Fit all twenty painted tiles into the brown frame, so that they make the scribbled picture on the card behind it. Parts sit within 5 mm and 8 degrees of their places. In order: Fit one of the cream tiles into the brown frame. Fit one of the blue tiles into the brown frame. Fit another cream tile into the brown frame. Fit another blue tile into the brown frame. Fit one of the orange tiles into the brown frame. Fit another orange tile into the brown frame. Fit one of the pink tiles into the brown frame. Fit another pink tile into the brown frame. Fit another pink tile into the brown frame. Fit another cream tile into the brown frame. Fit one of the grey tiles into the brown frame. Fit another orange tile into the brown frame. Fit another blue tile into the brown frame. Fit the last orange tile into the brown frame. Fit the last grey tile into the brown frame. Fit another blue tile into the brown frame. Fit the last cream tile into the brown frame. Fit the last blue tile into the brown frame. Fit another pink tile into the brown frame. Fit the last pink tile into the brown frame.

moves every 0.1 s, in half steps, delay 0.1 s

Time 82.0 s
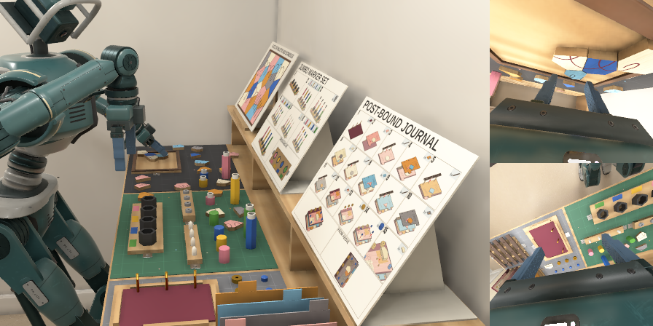C518 R437594528500600500498500600110e388564478 L425654744568569523469500595054e321579728

L545482431494502517500
L552484418493502521500e579504546
L555486414493500523500
L555486412493502523500e629480552
L555488412493502521500e646468542
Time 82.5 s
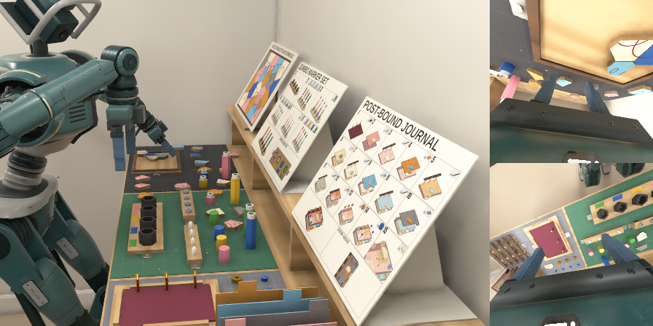C518 R436594528500600500498500600110e388564478 L437649726556581518469500595054e339579739

L555488410493502521500
L555486410493502523500
L555486412493502523500
L555488412493502523500
L555490412493502521500
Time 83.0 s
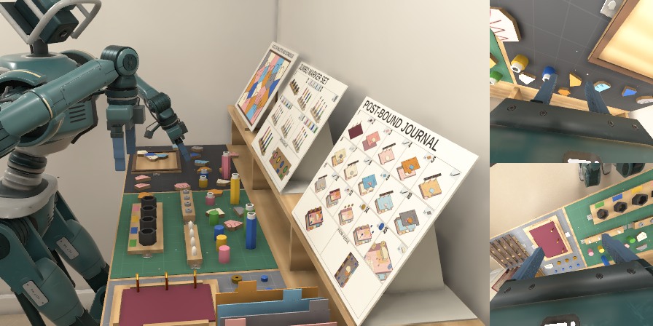C518 R437594528500600500498500600110e388564478 L452645701538592511471500596054e380572744

L555492410495502522500e631476448
L555496410493502523500e623480436
L557500412493502523500e607486433
L555502412493502521500
L553506412493502521500
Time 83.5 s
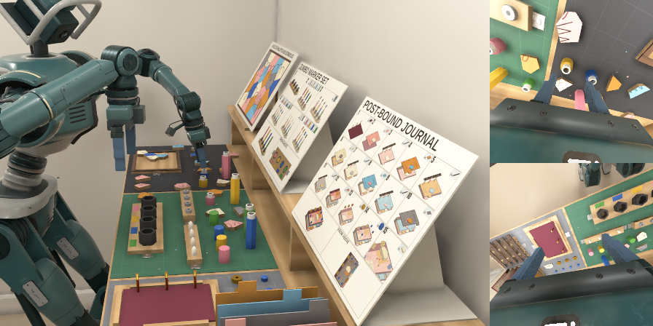C518 R437593528500600500498500600110e389564478 L468644676517598505472500596054e415567730

L546522423494502519500
L538538436494502515500
L523540462497500508500
L510532485500500502500
L502518496
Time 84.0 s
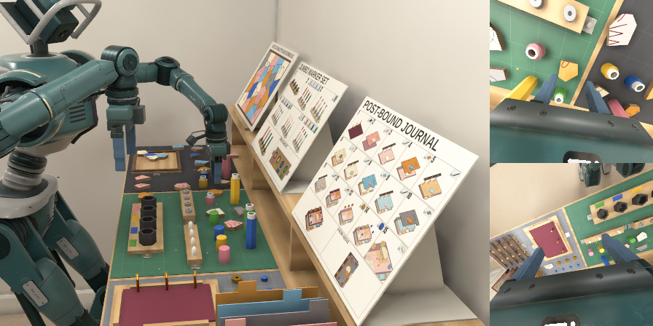C518 R437594528500600500498500600110e388564478 L480650658500600500473500596054e433571711

hold
hold
hold
hold
L498514498
L495526495
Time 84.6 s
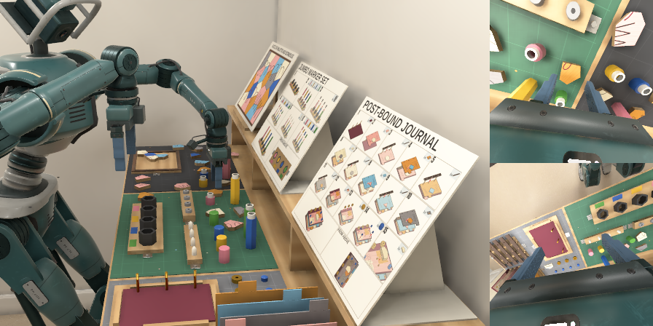C518 R437594528500600500498500600110e388564478 L480653657500600500473500596054e433573710

L497528496
L498522498
L500518500
L502512500
L500506500
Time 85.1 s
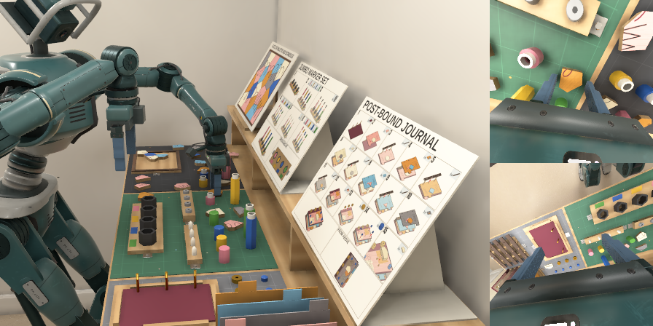C518 R437594528500600500498500600110e388564478 L479659656500600500473500596054e434576709

hold
L500502500
L500502500500500500493
hold
L500500500500500500493
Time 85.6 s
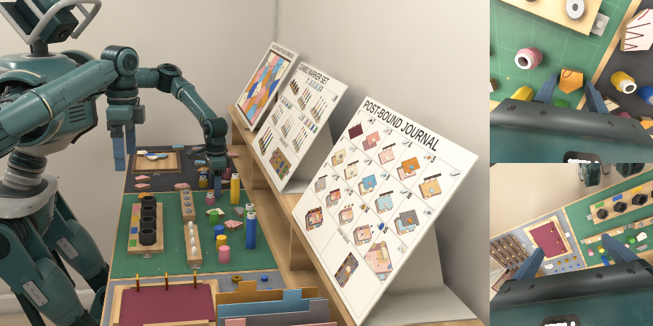C518 R437594528500600500498500600110e388564478 L479660656500600500473500596049e434576709

hold
L500500500498500500493
hold
L500498500500500500493
L500492500
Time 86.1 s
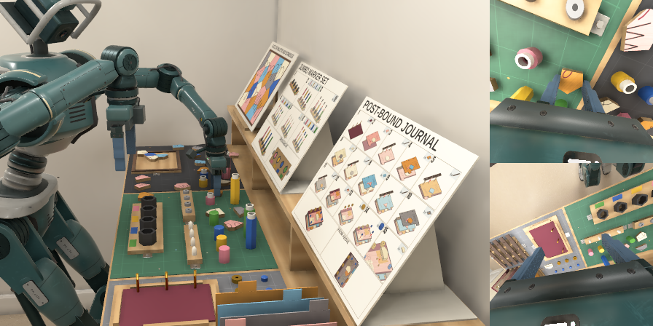C518 R437594528500600500498500600110e388564478 L479660656501600499473501596041e434577709

L500486500
L500480500
L500476500
L500476500
L500480500
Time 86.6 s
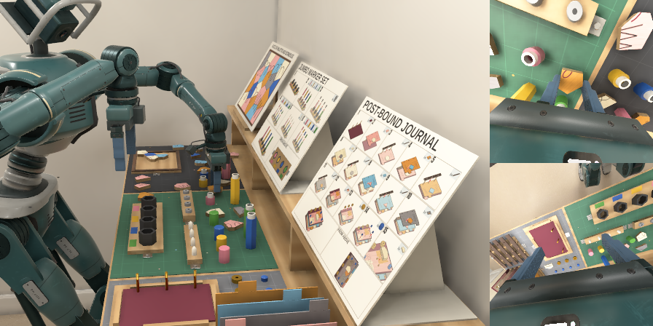C518 R437594528500600500498500600110e388564478 L479656656501600500473500596041e434574710

L500488500
hold
hold
hold
L498496504500496500500
L495488507500492500500
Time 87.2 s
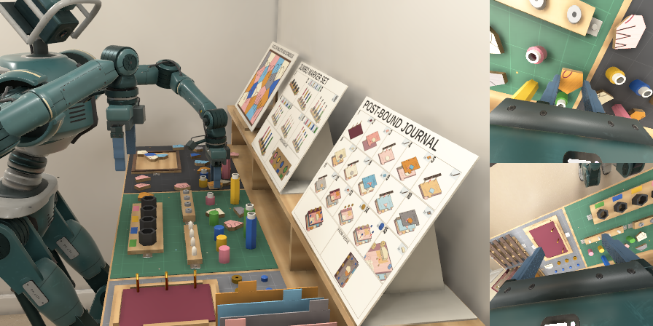C518 R437594528500600500498500600110e388564478 L479653656500600500473500596041e433573711

L488474513500482500500e490480517
L479462520500472500500e481470526
L475460525500466500500
L473466527500464502500
L472478529500462502500
